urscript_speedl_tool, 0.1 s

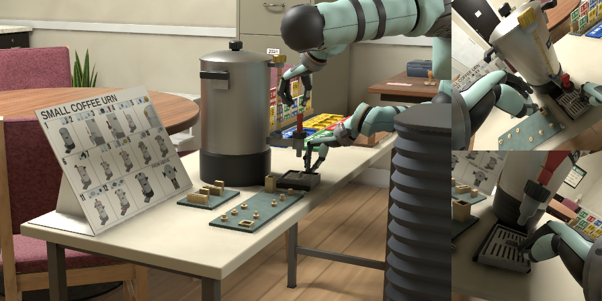R 228 508 1850, -35 93 -15, -73 -17 66, 0, tips 10 34 104, 20 40 105, 5 42 105. L 178 305 1740, 10 98 18, 89 0 -46, 21, tips 13 -22 104, 20 -56 105, 5 -57 105. Base. Camera 548, 0 24 97, 100 0 0

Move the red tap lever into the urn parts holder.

speedl(in_tool([0.000, 0.000, 0.000, 0.00, 0.00, 0.00]), a=5) # right
rq_move(255) # right
set_thumb([0.000, 0.000, 0.000]) # right
set_index([0.000, 0.000, 0.000]) # right
set_middle([0.000, 0.000, 0.000]) # right
speedl(in_tool([0.214, -0.030, 0.068, -0.03, -0.53, -0.19]), a=5) # left
rq_move(185) # left
set_thumb([0.000, 0.000, 0.000]) # left
set_index([0.000, 0.000, 0.000]) # left
set_middle([0.000, 0.000, 0.000]) # left
set_base([0.000, 0.000, 0.00])
